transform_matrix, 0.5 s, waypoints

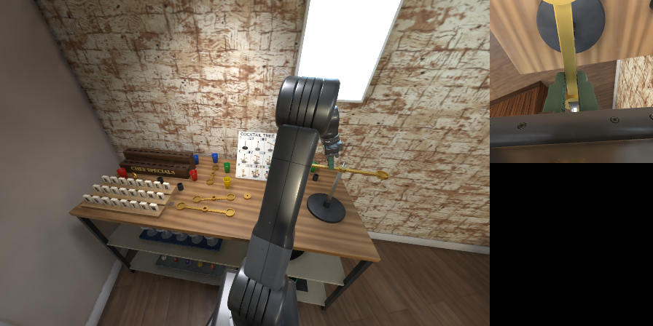R 553 -279 1055, -4 -31 -95, 99 -10 -1, 14. Base. Head 9 36. Camera -81 12 1487, 80 12 -58, 15 -99 0
matrix: 0.096 0.995 -0.038 0.553 0.946 -0.103 -0.307 -0.279 -0.309 -0.006 -0.951 1.055; gripper: 0.014
base: 0.000 0.000 0.000
head: 0.149 0.620

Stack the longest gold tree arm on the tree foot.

matrix: 0.096 0.995 -0.038 0.553 0.945 -0.103 -0.310 -0.279 -0.312 -0.006 -0.950 0.924; gripper: 0.000
